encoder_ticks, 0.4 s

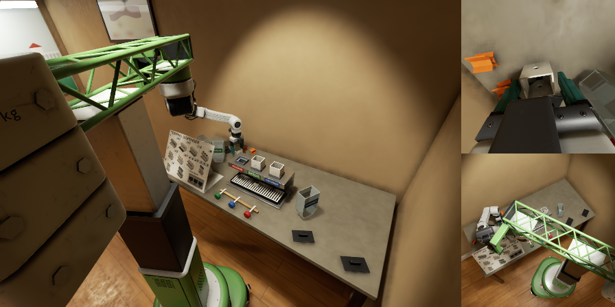R joints -23 66 111 73 -71 -64 73, 778 -169 56, 0 0 -100, -74 67 0, 78. Torso joints 596. Base. Camera -498 -367 890, 82 16 -55, 14 -99 -8
1791,2799,3309,2876,1242,1316,2879,78,596,0,0,2048

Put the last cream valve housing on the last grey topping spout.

1791,2799,3309,2876,1242,1316,2879,50,596,0,0,2048
